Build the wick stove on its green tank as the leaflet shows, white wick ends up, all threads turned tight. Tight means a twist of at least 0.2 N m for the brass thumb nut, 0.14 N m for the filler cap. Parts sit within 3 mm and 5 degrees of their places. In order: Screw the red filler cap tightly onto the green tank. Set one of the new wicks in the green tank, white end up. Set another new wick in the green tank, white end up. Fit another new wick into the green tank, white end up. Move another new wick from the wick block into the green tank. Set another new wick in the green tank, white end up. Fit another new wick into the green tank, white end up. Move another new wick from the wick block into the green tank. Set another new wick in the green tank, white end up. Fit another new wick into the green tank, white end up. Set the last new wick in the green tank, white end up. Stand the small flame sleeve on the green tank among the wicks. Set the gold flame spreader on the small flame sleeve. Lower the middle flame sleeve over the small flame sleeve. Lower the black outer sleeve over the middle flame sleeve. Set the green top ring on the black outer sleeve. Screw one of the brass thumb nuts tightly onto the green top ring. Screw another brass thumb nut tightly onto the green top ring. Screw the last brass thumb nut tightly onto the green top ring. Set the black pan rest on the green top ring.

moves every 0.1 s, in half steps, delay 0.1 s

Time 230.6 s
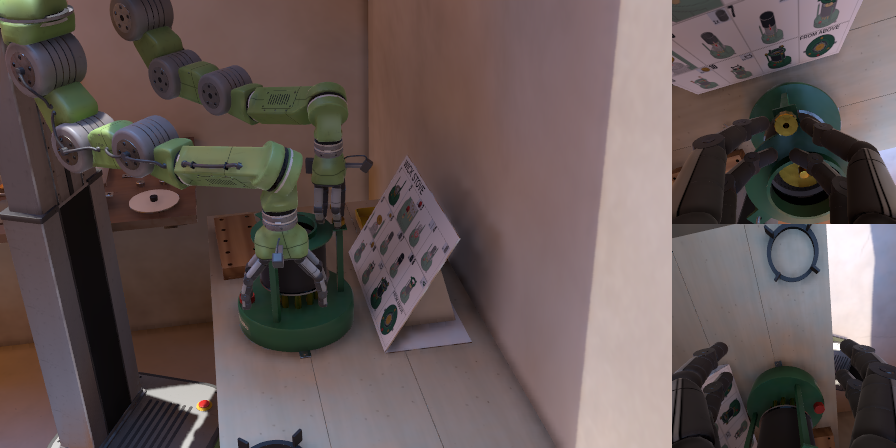C529 R474696539500600500400500498119t519433646i518568647m482567647r482432647e410639582 L495696614500600500497500400034t518526647i518476646m482483644r482516644e436641665

L504498485500384500500t500499500
L507498490500386500500m500497501r500503501
L509498491499386498500r500502500
L511498495499384498500m500498500
L512498496500384500500
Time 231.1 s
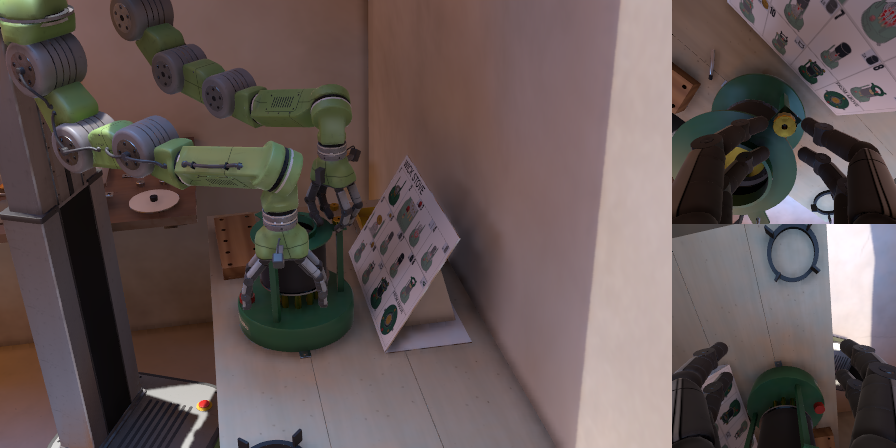C529 R475696539500600500400500498119t519433646i518568647m482567647r482432647e410639582 L497696610500600500585500447034t518525647i518475646m482476646r482524646e439641662

L516496501500384500500m500499500
L515498504500384500500
L513498508499386498500
L513496511499386498500
L511498515499384498500
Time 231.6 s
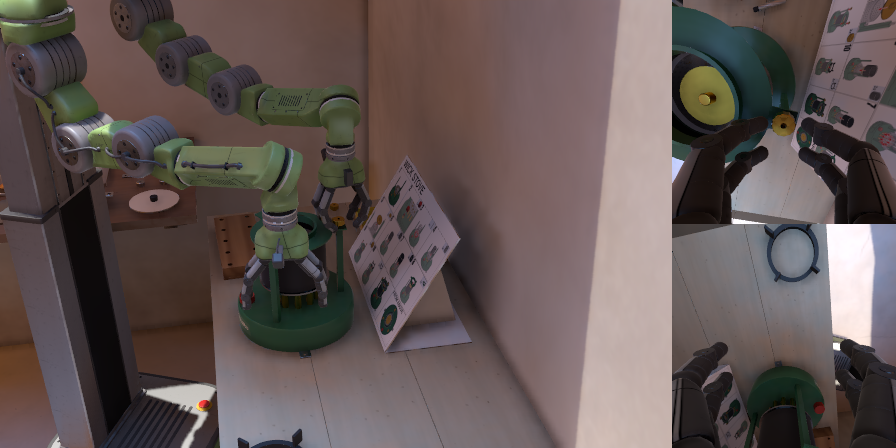C529 R475696539500600500400500498119t519433646i518568647m482567647r482432647e410639582 L501696610500600500589500545034t518525647i518475646m482475646r482525646e442639660

L509496519500384500500
L505498521498384501500
L503496520500384500500
L498500521500386500500
L495498521500386500500
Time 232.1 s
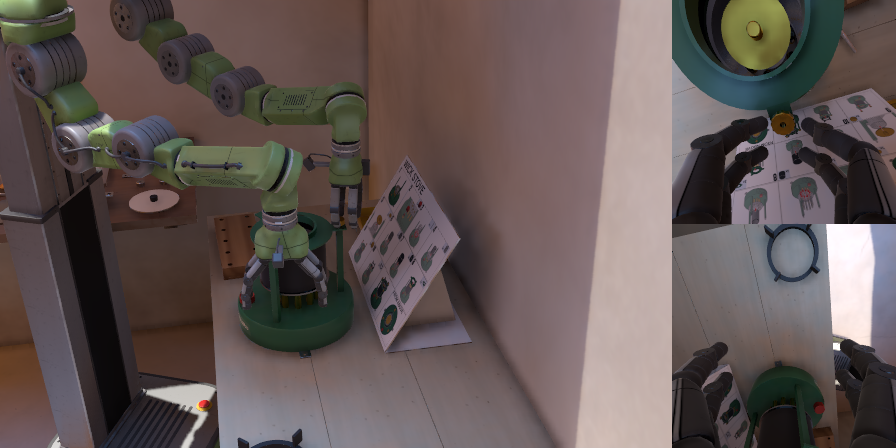C529 R474696539500600500400500498119t519433646i518568647m482567647r482432647e410639582 L503696614500600500505500600034t518525647i518475646m482475646r482525646e443641662

L491502521500384500500
L487502519500384500500
L484504519500386500500
L483502515500386500500t500497500i500502500m500502500r500498500
L481502511500384500500t500492500i500508500m500508500r500492500
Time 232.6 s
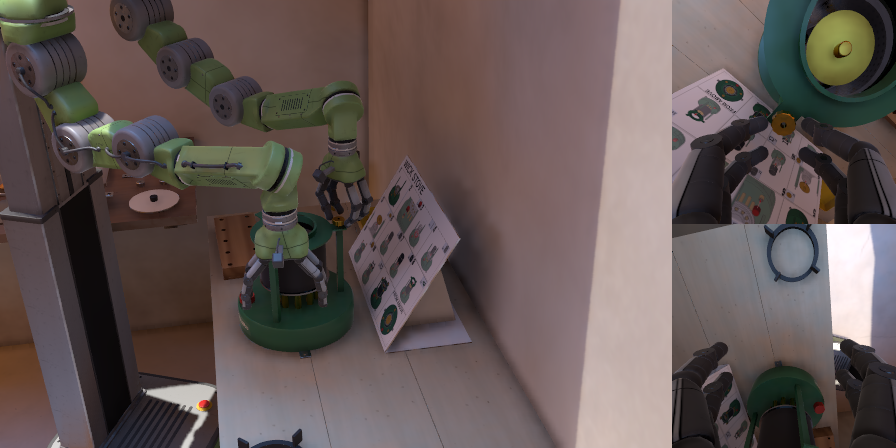C529 R474696539500600500400500498119t519433646i518568647m482567647r482432647e410639582 L501697618500600500417500556034t518525647i518475646m482475646r482525646e442647665

L480500507500392500500t500488500i500512500m500511500r500489500
L486498505500432500500t500498499i500504499m500504499r500496499
L494498505500474500500t500493497i500511496m500510496r500490496
Lt500487494i500519492m500516493r500484493
Lt500484494i500522490m500519492r500481492
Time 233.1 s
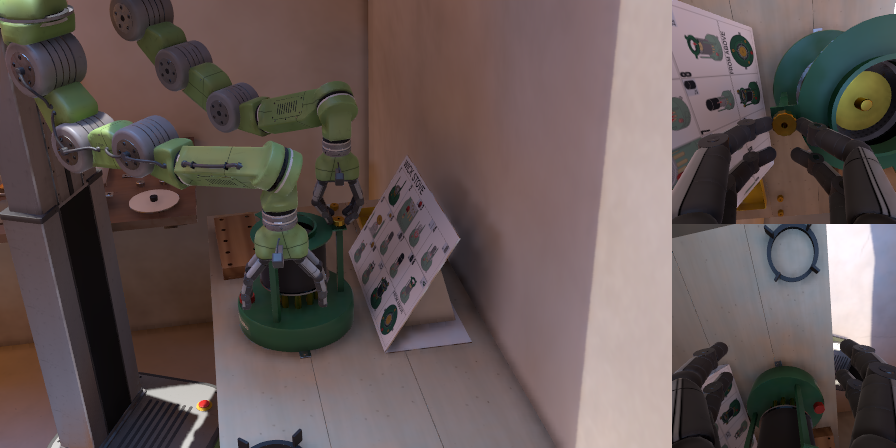C529 R474696539500600500400500498119t519433646i518568647m482567647r482432647e410639582 L499697618500600500400500497020t518518646i518482646m482486644r482513644e440652666

L500496503500508500500t500482492i500526488m500517492r500483492
L504496502500546500500t500475487i500536480m500522487r500478487
L511498502500588500500t500474486i500537478m500523485r500477485
L513496498499610498500t500472486i500539478m500525485r500475485
L512496493499614498500i500539477
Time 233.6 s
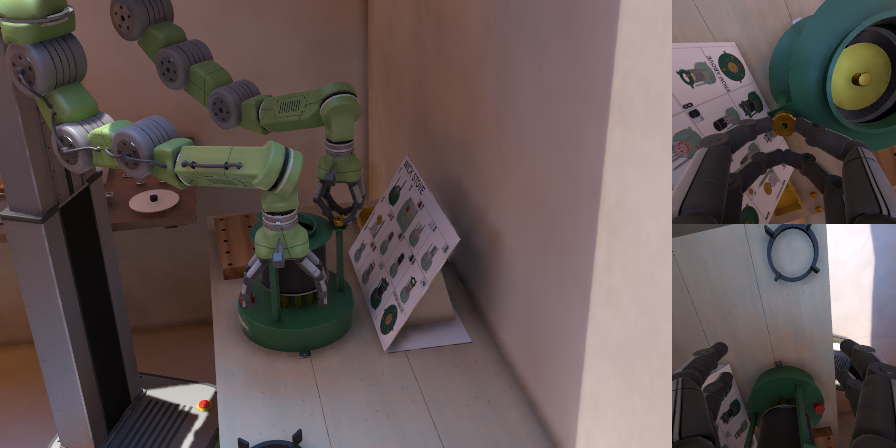C529 R475696539500600500400500498119t519433646i518568647m482567647r482432647e410639582 L501698618500600501407499538017t518516645i518483646m482495641r482505641e441650666

L510496490500616500500
L507496490500616500500
L503496488498616501500
L498496487500616500500
L493496488499616498500
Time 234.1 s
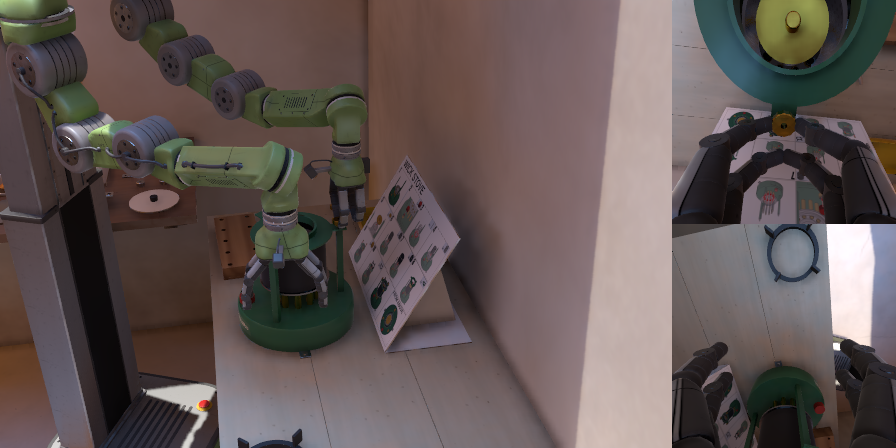C529 R475696539500600500400500498119t519433646i518568647m482567647r482432647e410639582 L504698614499600500485500599017t518516645i518483646m482495642r482505642e443643663

L492496489499614498500
L487496489500614500500
L484496492500616500500
L481496494500616500500
L479498498500616500500
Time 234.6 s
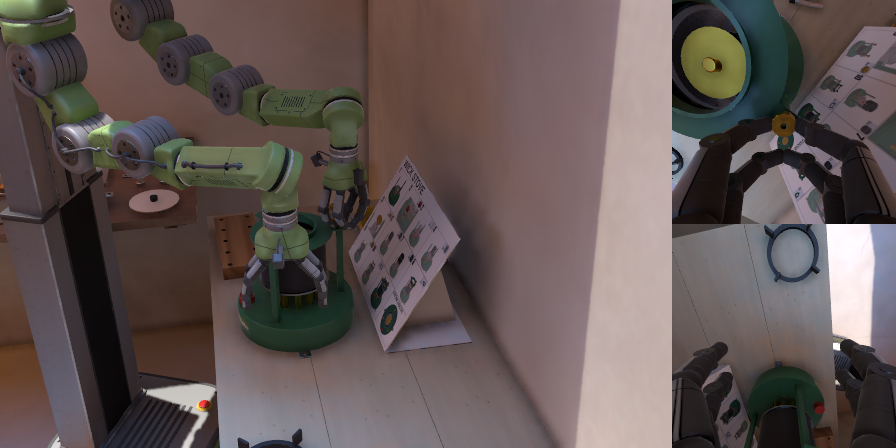C529 R475696539500600500400500498119t519433646i518568647m482567647r482432647e409639582 L502698610500600500578500563017t518516646i518483646m482495642r482505642e443639661

L480496503500616500500
L478496506500614500500
L478498511502614499500
L481498514502614499500
L483498517500616500500
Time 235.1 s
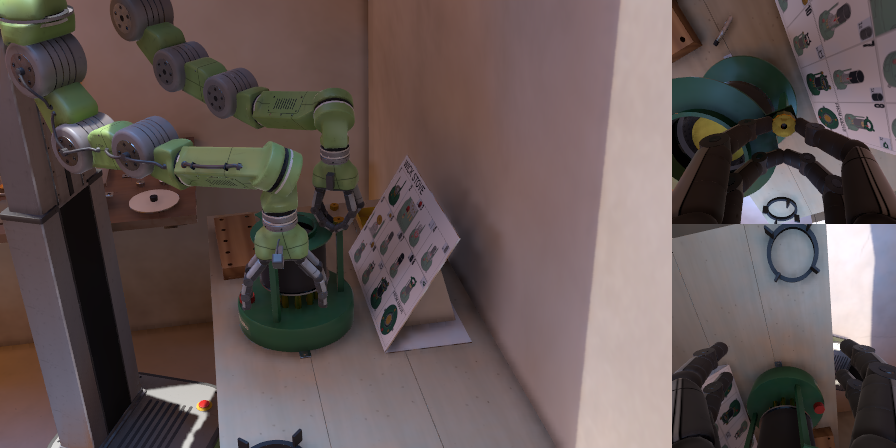C529 R474696538500600500400500498119t519433646i518568647m482567647r482432647e409639582 L497698609500600500594500465017t518516646i518483646m482495642r482505642e440641661

L485496521500616500500
L488496524500614500500
L492498523502614499500
L496498525502616499500
L499496526502614499500
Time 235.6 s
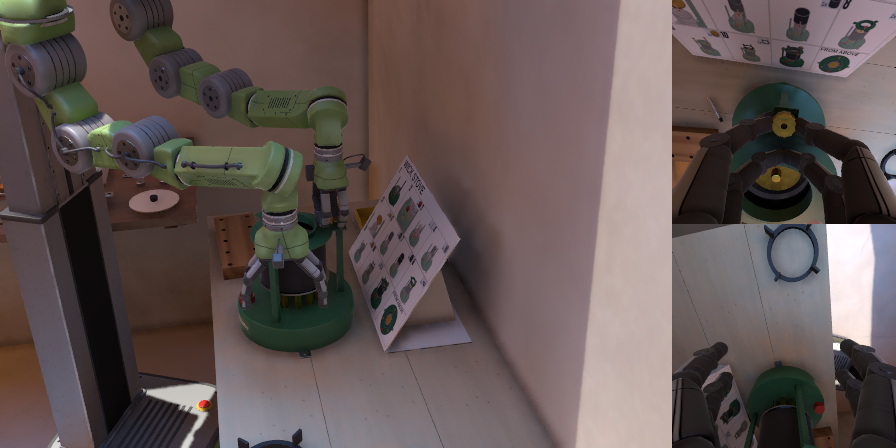C529 R474696539500600500400500498119t519433646i518568647m482567647r482432647e410639582 L494698613500600500517500401017t518516646i518483646m482495642r482505642e437642664

L503498525500614500500
L506498522500614500500t500479490i500530485m500519489r500481489
L511496522499614498500t500493497i500511496m500507497r500493497
L512496516499600498500t500501500i500500501m500499500r500501500
L502498506500522500500t500501500i500499500
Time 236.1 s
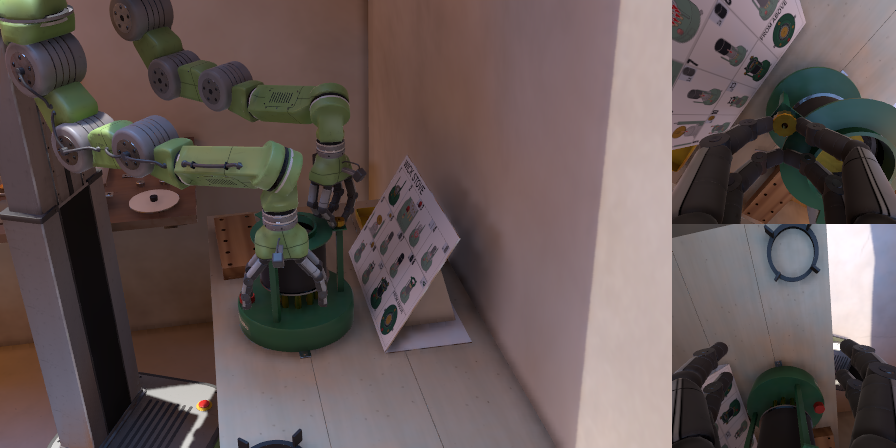C529 R475696539500600500400500498119t519433646i518568647m482567647r482432647e410639582 L496698617500600500425499434019t518518646i518483646m482494642r482505642e436639667

L490498497500436500500t500501500i500498500m500499500r500501500
L487496489500390500500i500497500m500498500r500502500
L491494487502380499500t500504500i500494500m500492501r500508501
L493492488500378500500t500506500i500494500m500487503r500513503
L495494486500380500500i500496500m500487503r500513503
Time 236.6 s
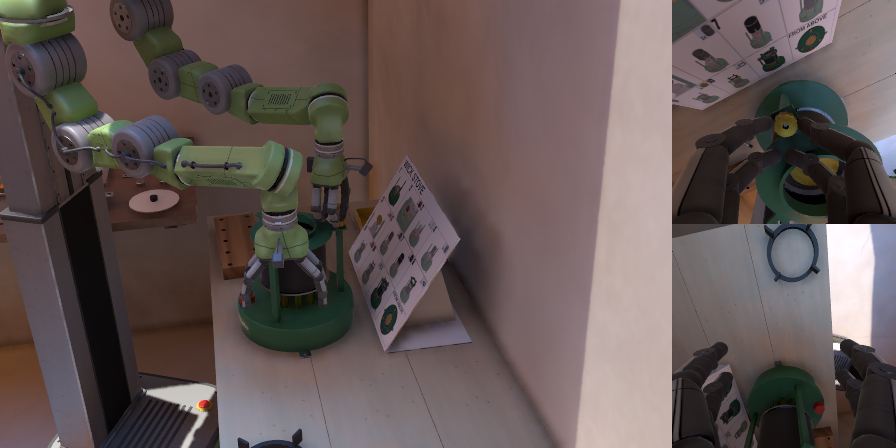C529 R474696539500600500400500498119t519433646i518568647m482567647r482432647e410639582 L495697615500600500479500402028t518522647i518478646m482489643r482511643e436641666

L499494486500380500500t500501500m500490503r500510503
L504496485500380500500m500494502r500506502
L509498489500380500500r500504501
L511498492500380500500m500498500
L512498496499380498500
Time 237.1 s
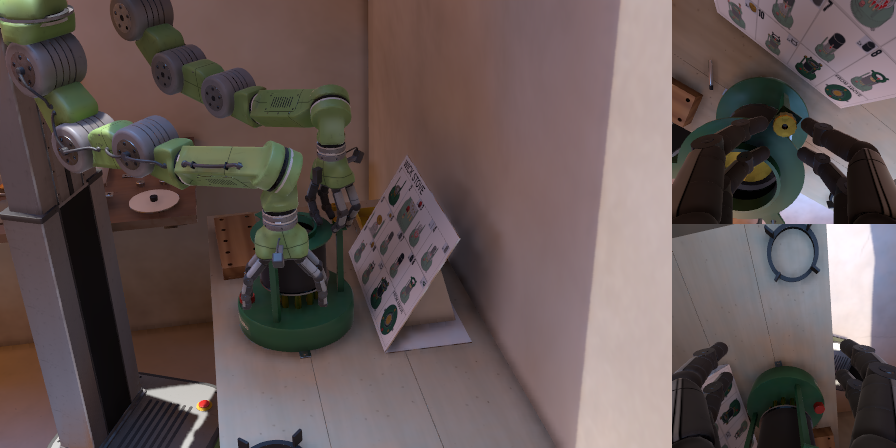C529 R475696539500600500400500498119t519433646i518568647m482567647r482432647e410639582 L496696611500600500577501436033t518525647i518475646m482477646r482524646e438641662

L513498498499380498500m500499500
L514498502500380500500
L516496505500380500500
L514496509500380500500
L512498513499380498500
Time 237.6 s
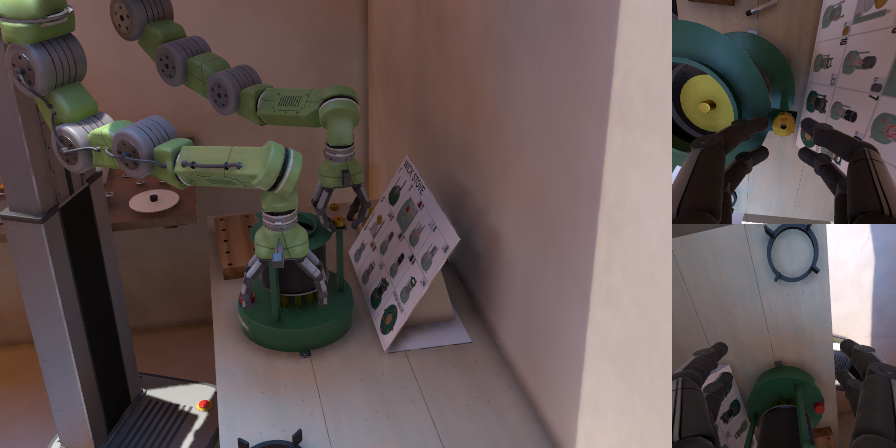C529 R474696539500600500400500498119t519433646i518568647m482567647r482432647e410639582 L501696610500600500593500538033t518525647i518475646m482475646r482525646e442639660

L510498517499382498500
L507498520500380500500
L504496522500380500500
L499498523500380500500
L494500522500380500500
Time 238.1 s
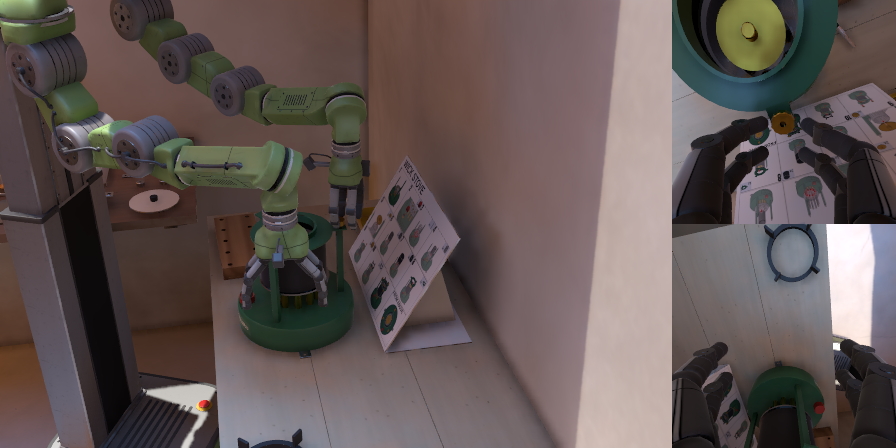C529 R474696539500600500400500498119t519433646i518568647m482567647r482432647e410639582 L503696613500600500511500599033t518525647i518475646m482475646r482525646e444640662

L491502521500380500500
L488504521500380500500
L486504518500380500500t500497500i500503500m500502500r500498500
L483502515500380500500t500492500i500508500m500508500r500492500
L481500511500388500500t500493500i500506500m500506500r500494500
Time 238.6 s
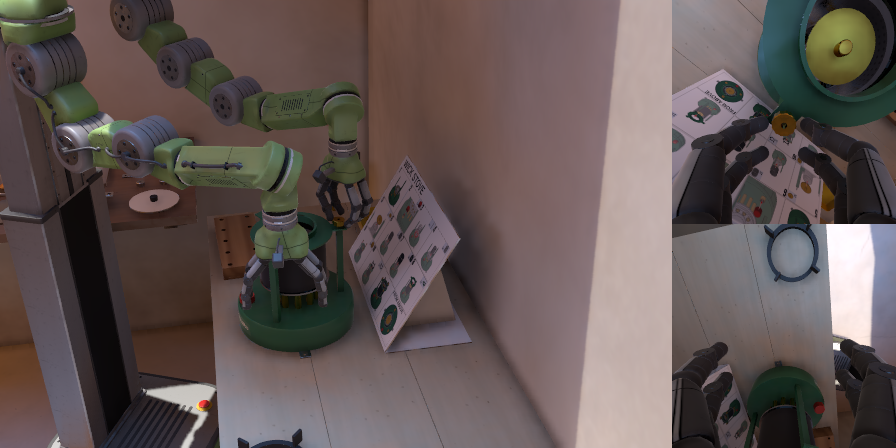C529 R474696539500600500400500498119t519433646i518568647m482567647r482432647e410639582 L502697618500600500417500556031t518523647i518477646m482476646r482524646e442647665

L486498508500428500500t500492498i500511497m500512497r500488497
Lt500483492i500524489m500524489r500476489
Lt500474487i500537479m500535480r500465480
Lt500474486i500538478m500529482r500471482
Lt501472485i500539477m500525485r500475485
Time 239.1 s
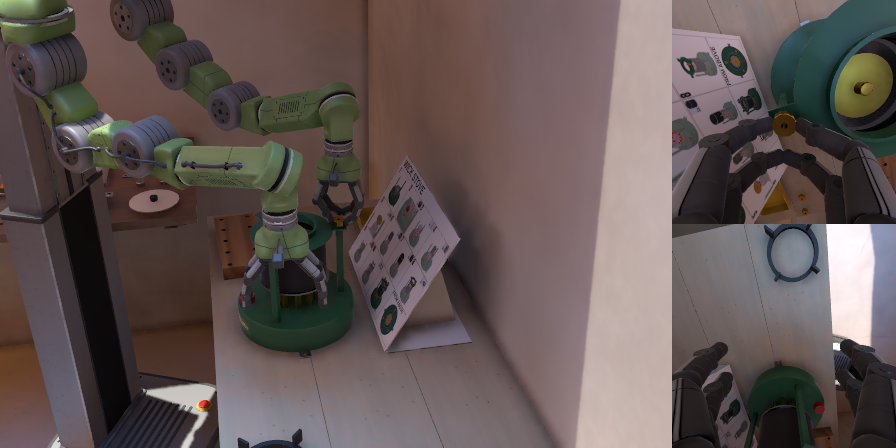C529 R475696539500600500400500498119t519433646i518568647m482567647r482432647e410639582 L500698618500600500401500517017t518517646i518483645m482495641r482505641e440650666

Lt501472486i500538478
hold
hold
hold
L504494499499546498500
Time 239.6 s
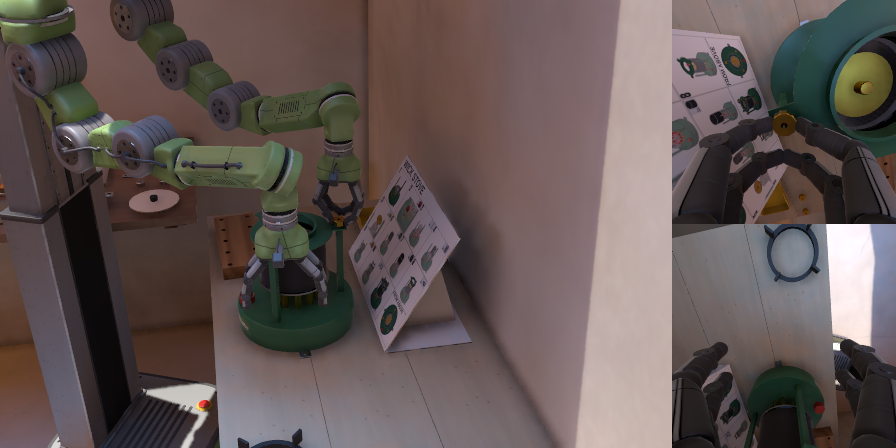C529 R474696539500600500400500498119t519433646i518568647m482567647r482432647e410639582 L500698618500600501402500518017t519516646i518483645m482495641r482505641e440650666

L510494497499594498500
L512496493500616500500
L510496490500618500500
L506494488498618501500
L502496486498618501500
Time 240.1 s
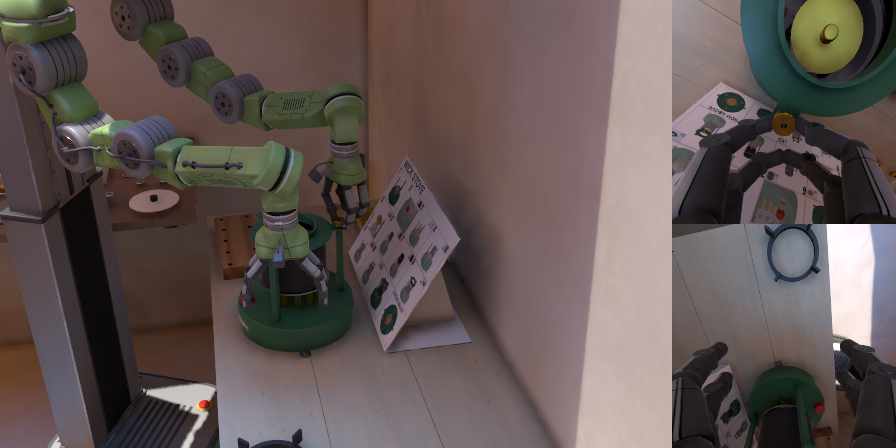C529 R475696539500600500400500498119t519433646i518568647m482567647r482432647e410639582 L503698616500600501448500586017t519516646i518483646m482495641r482505641e442646664

L498496487500618500500t499474486i501540477
L493494488499618498500
L491496487499618498500
L487496489500618500500
L482496493500618500500
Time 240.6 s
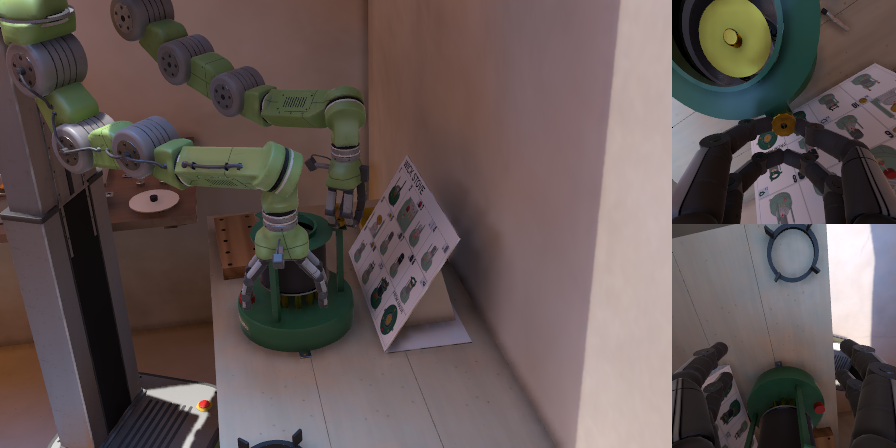C529 R475696539500600500400500498119t519433646i518568647m482567647r482432647e409639582 L503698611500600500549500587017t518516646i518483646m482495641r482505641e443640662

L482496496500618500500
L480496500500618500500
L480496503500612500500
L482496506500586500500
L486496508502558499500
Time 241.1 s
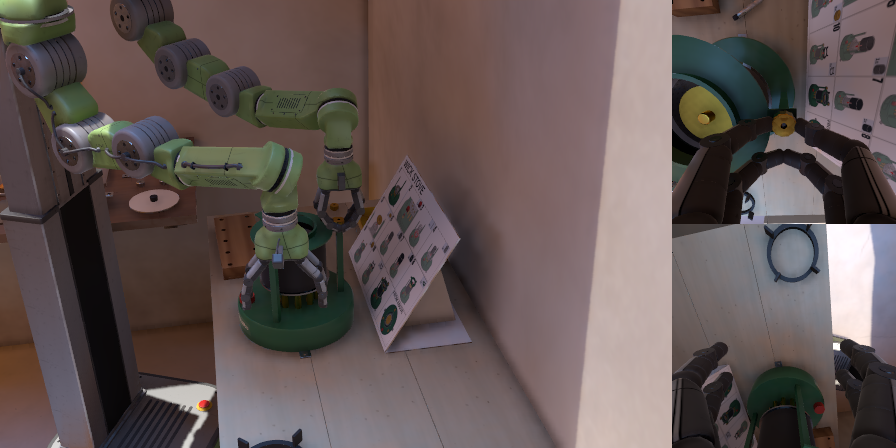C529 R474696539500600500400500498119t519433646i518568647m482567647r482432647e409639582 L499698609500600499600500497017t518516646i518483646m482495641r482505641e441640661

L491496509502542499500
L491496509500538500500
L493496510500538500500
L493496510502538499500
L493496510502538499500
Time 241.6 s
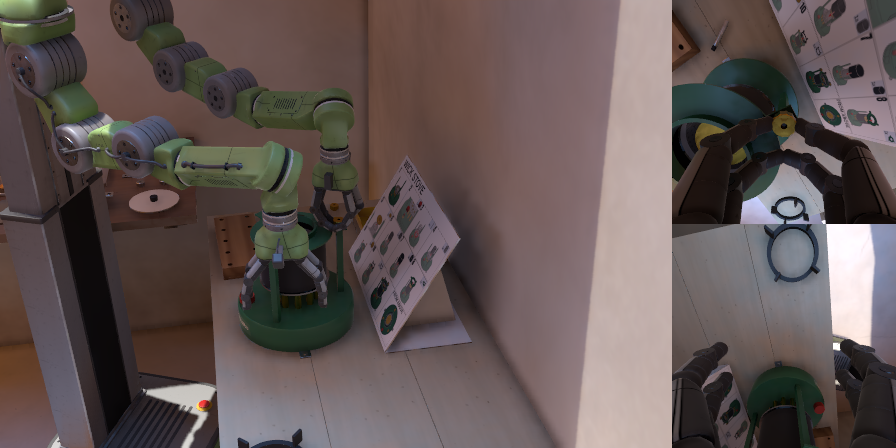C529 R474696539500600500400500498119t519433646i518568647m482567647r482432647e410639582 L497698609500600500594500465017t518516646i518483646m482495641r482505641e440641661

L493496510500538500500
L494496512500540500500
L494496512500540500500
L494496512502538499500
L494496512500538497500
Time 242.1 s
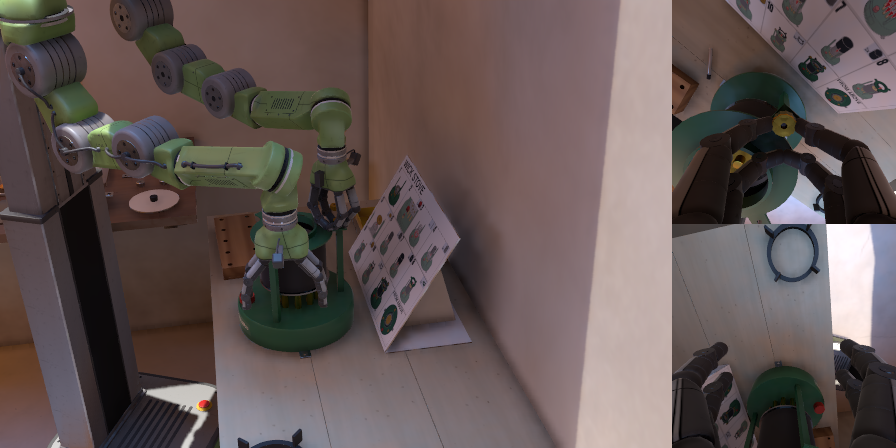C529 R474696539500600500400500498119t519433646i518568647m482567647r482432647e410639582 L496698610499600500575500434017t518516646i518483646m482495641r482505641e438641662

L495496514499538498500
L495496514500538500500
L497496512502538499500
L497496512502538499500
L498496514500538500500
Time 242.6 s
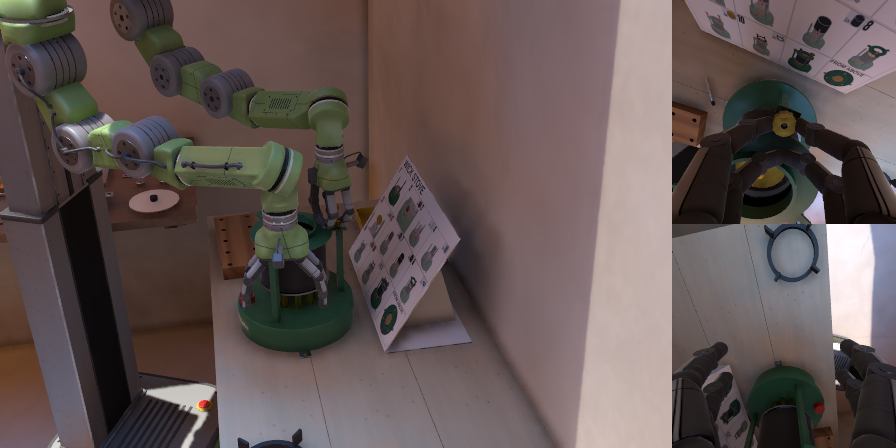C529 R475696539500600500400500498119t519433646i518568647m482567647r482432647e410639582 L495698611500600500548500412017t518516646i518483646m482495641r482505641e437642663

L498496514500538500500
L498496514500538497500
L499496513500538497500
L499496513499538498500
L499496513500538500500
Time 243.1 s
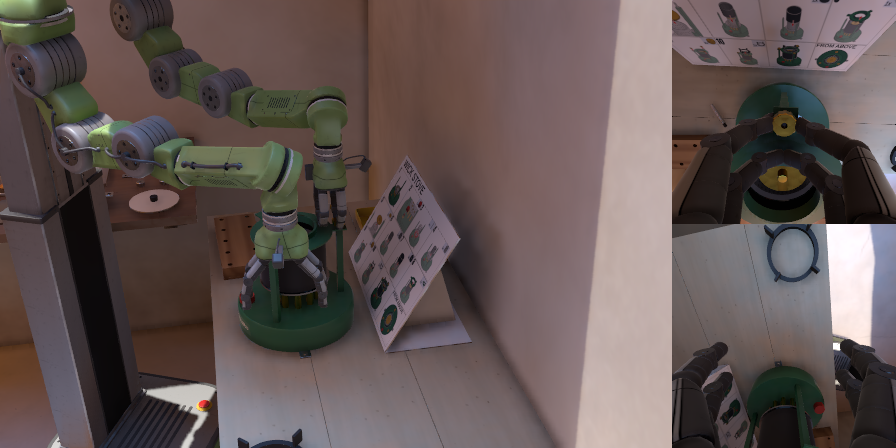C529 R474696539500600500400500498119t519433646i518568647m482567647r482432647e410639582 L494698613499600500515500401017t519517646i518483646m482495641r482505641e436642664

L499496513502540499500
L501496512500540497500
L501496512499540498500
L501496512500538500500
L501496512500528500500
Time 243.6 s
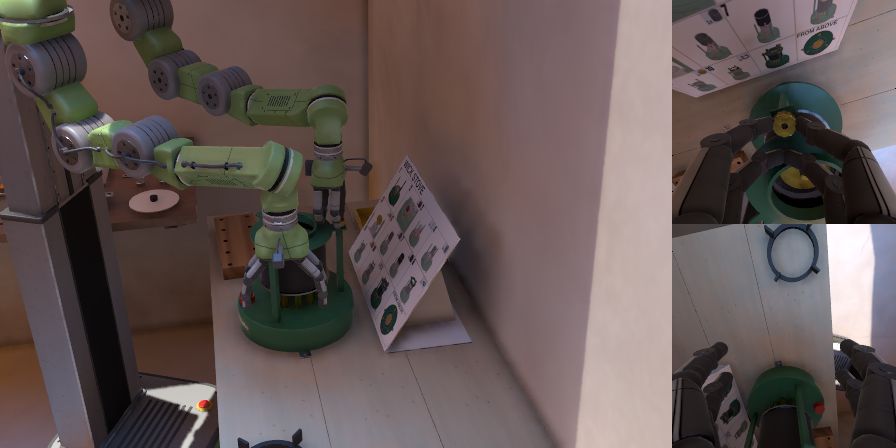C529 R474696539500600500400500498119t519433646i518568647m482567647r482432647e410639582 L494698615499600500480500402017t519517646i518483646m482495641r482505641e436642666

L501496509499520498500
L500496507499514498500
L500496507502514499500
L500496507502514499500
L500496507499514498500
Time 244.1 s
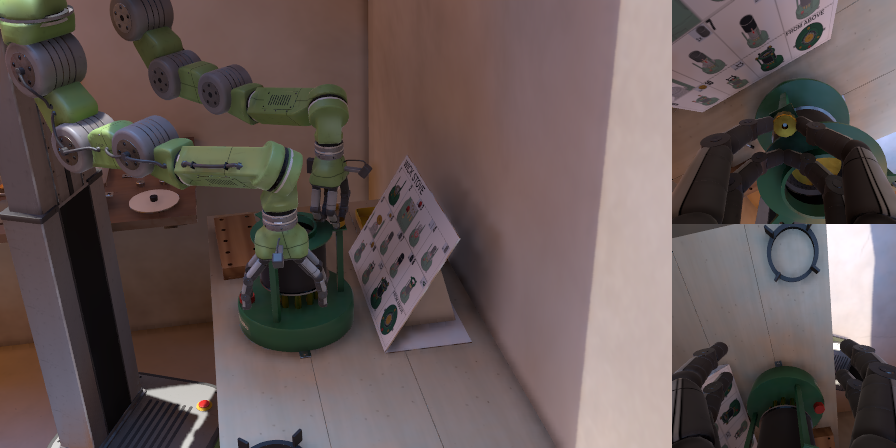C529 R474696539500600500400500498119t519433646i518568647m482567647r482432647e410639582 L495698615499600500464500407018t520517646i518483646m482495641r482505641e436641666

L500496507499514498500i501539477
L500496507500514500500i501539477
L500496507500514500500t498472486i501539477
L500496507499516498500i502539477
L500496507499516498500i502539477
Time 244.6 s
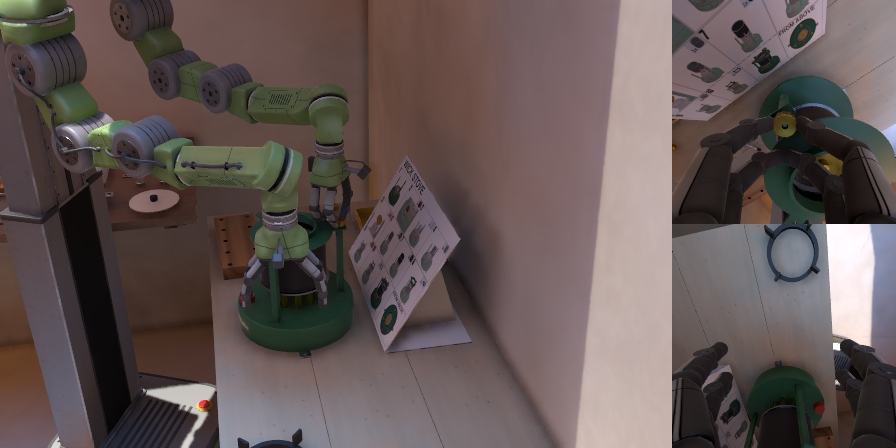C529 R474696539500600500400500498119t519433646i518568647m482567647r482432647e410639582 L495698616499600500454500411018t520517646i518483646m482495641r482505641e436640666

L500496507500514500500i502538477
L500496507500514500500i502538477
L500496507499516498500i502538477
L499496506499516498500i502538477
L498496507500514500500i502538477
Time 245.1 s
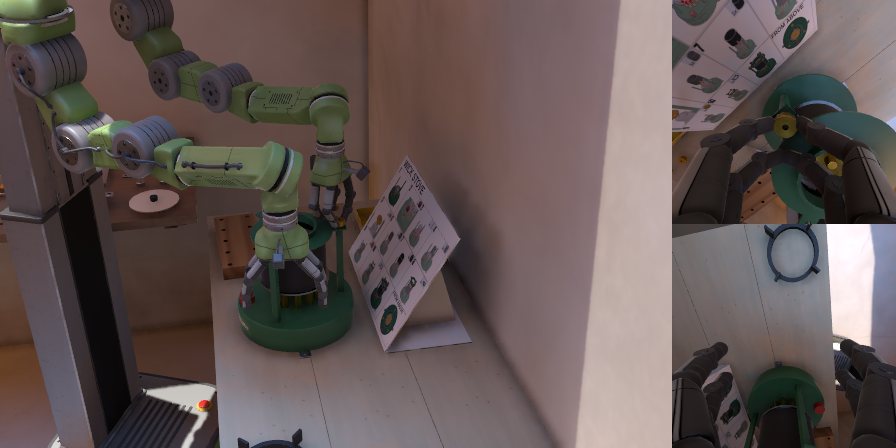C529 R475696539500600500400500498119t519433646i518568647m482567647r482432647e410639582 L496698616500600500442500418017t519517646i518484646m482495641r482505641e436640667

L494498509500514500500t499471485i503537478
L493496510500516500500i503537478
L494496512500524500500i503536478
L495498514500532500500t499472486i503536478m500524485
L495498514500538500500i503536478r500476485
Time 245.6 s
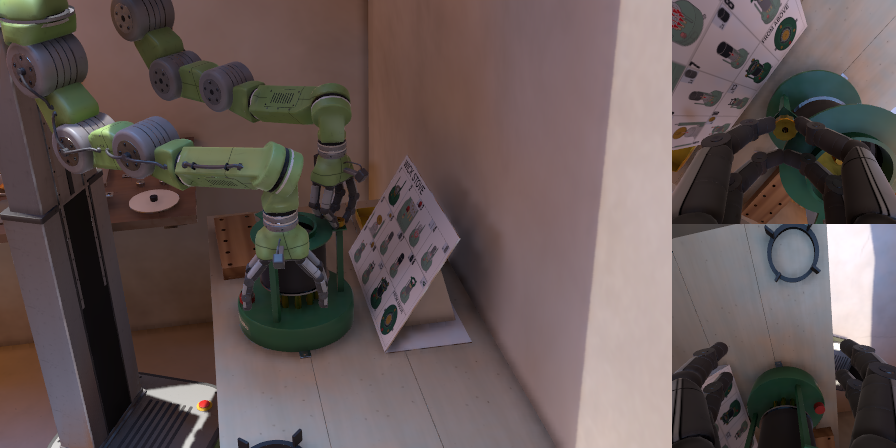C529 R475696538500600500400500498119t519433646i518568647m482567647r482432647e409639582 L496698616500600500430500428016t520517646i518485645m482495641r482505641e436639667

L495496514500536500500t498473486i503536479
L495498514501524502500i503536479m500524486
L492498513i503535479m500523486r500477486
L495496506500500500500t497474486i504535479
Li504535480
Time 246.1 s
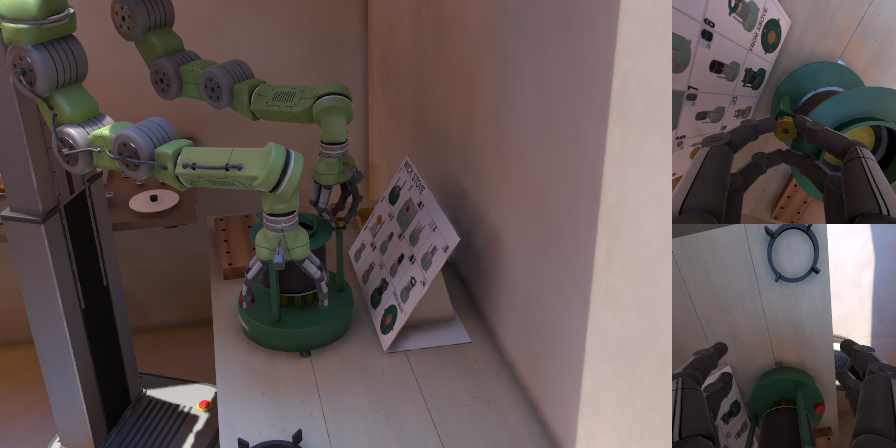C529 R475696538500600500400500498119t519433646i518568647m482567647r482432647e409639582 L497698616500600500418500443015t520516646i518485645m482495641r482505641e437638667

Li504535480
Li504535480
L493496510i504535480
Li504534480
L491496514500510500500i505534480
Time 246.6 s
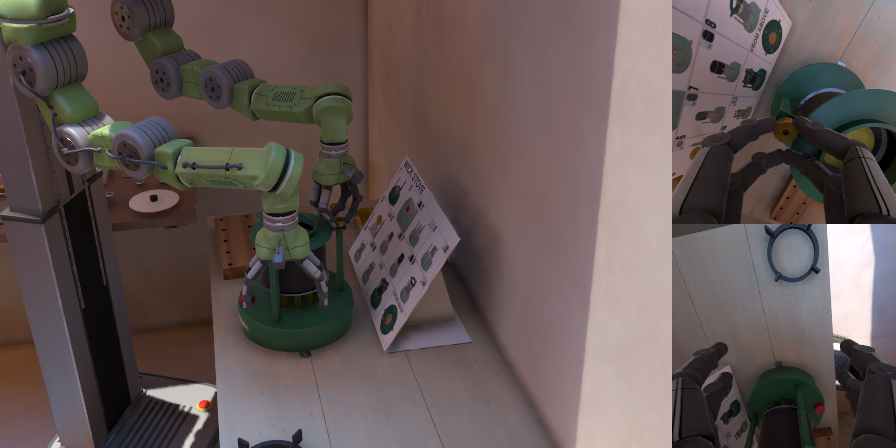C529 R475696538500600500400500498119t519433646i518568647m482567647r482432647e409639582 L498698616500600500418500443015t520516646i518485645m482495641r482505641e437637667

L489498518500524500500i505534480
L487498519500526500500
hold
hold
Lt498477488i500533481m500522487r500478487
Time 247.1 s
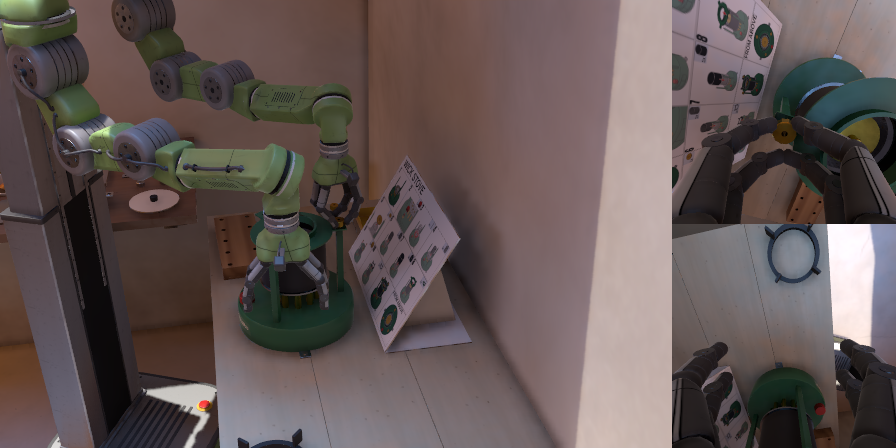C529 R475696538500600500400500498119t519433646i518568647m482567647r482432647e409639582 L498698616501600500411501455013t520514645i518486645m482495641r482505641e436638667

L486498522500500503500t499479489i500531483m500520488r500479488
Lt499489495i500516493m500510495r500490495
L485500521t499500500i500501500m500501500r500499500
Lt499501500i500499500m500499500r500501500
L487500519t499501500m500499500r500501500
